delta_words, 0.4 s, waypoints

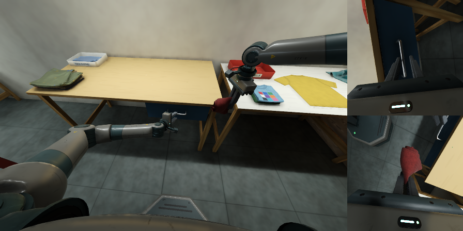R 298 425 451, 0 100 0, -15 0 99, 10. L 12 647 574, 39 44 80, -5 88 -46, 32. Base. Head 5 48. Camera 1353, 0 75 67, 100 0 0

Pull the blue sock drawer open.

R right 0 tipaway 0 close 5 L right 16 down 19 away 31 B500500500
